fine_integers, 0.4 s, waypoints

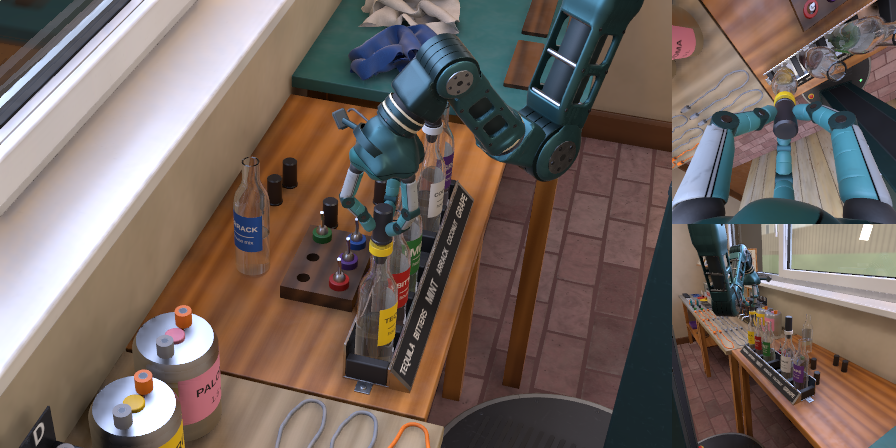R 269 303 273, 0 0 -100, -77 -64 0, 20, tips 0 -18 151, 18 10 152, -14 8 152. Base. Camera -208 1405 1174, 36 -71 -60, -88 -46 3
26933,30287,27256,28434,-13315,-57,2037,0,-1799,15147,1797,1038,15161,-1446,835,15162,0,0,0

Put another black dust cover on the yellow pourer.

26934,30297,26548,28464,-13319,-52,557,100,801,13647,-1506,-964,12654,1755,-766,12862,-4,0,4
